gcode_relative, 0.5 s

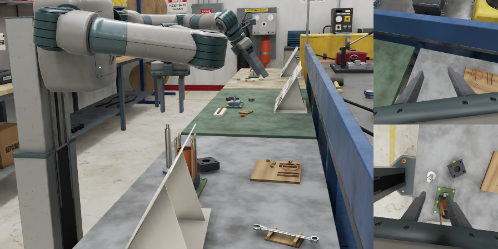R 328 88 252, 1 -1 -100, 100 -1 1, 56. L 628 440 333, 54 19 -82, 34 -94 0, 68. Base. Camera 676 -1420 561, -19 95 -23, 98 19 -3

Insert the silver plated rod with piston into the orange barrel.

T1 G91 G1 X-15.3 Y25.3 Z-28.5 A-0.1 B0.4 C0.5 S56.0
